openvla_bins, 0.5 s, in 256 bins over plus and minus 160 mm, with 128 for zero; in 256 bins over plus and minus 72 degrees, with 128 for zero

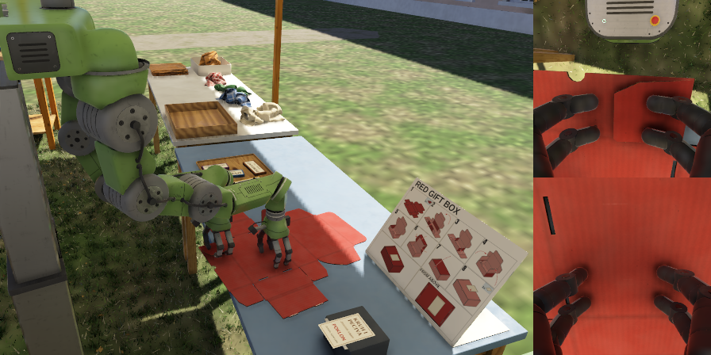R 23 253 1359, -3 89 45, -50 -40 76, 73, tips 18 -44 146, 18 45 147, -18 44 146, -18 -45 147. L -160 247 1374, -4 96 29, -50 -27 82, 45, tips 18 30 131, 18 -30 131, -18 -30 131, -18 28 129. Base. Camera 848, 3 -89 -45

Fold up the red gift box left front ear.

128 128 128 128 128 128 167 128 128 128 128 128 128 128 128 128 128 128 128 131 70 160 132 129 123 90 128 128 128 128 128 128 128 128 128 128 129 128 128 128 128
